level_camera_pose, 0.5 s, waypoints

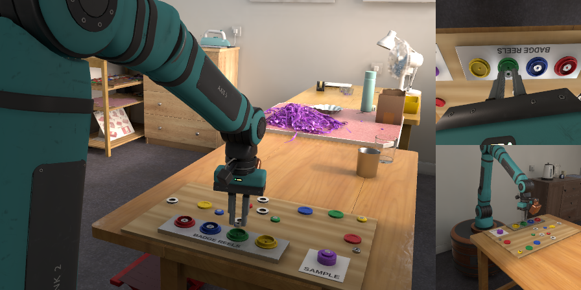R 59 443 892, 0 100 0, -97 0 23, 17. Camera 508, 1 29 96, 100 -3 0
R515611473500600500403500523017

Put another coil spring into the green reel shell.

R515616473500600500403500523011
